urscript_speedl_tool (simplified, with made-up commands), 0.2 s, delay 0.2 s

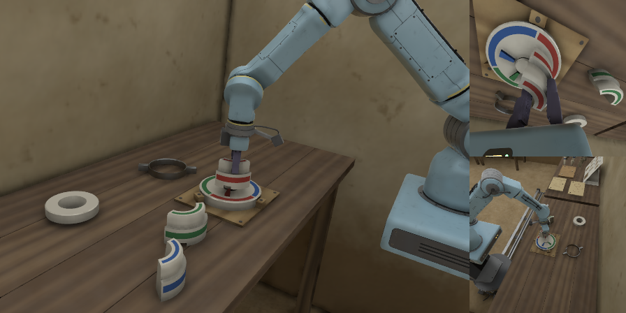R 39 366 860, -1 100 1, 9 1 -100, 23. Base. Camera 1238, 4 37 93, 99 -10 0

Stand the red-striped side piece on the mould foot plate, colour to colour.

speedl(in_tool([0.001, -0.004, 0.030, 0.00, 0.00, 0.00]), a=5)
rq_move(255)
set_base([0.000, 0.000, 0.00])
